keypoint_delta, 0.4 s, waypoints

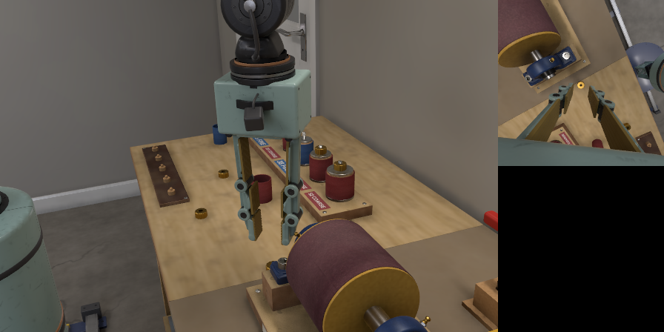R 9 411 688, 0 100 0, -94 0 34, 41. Base. Camera 1300, -3 41 91, 100 6 0

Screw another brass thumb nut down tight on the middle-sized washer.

R500563499502499505499499496 B500500500
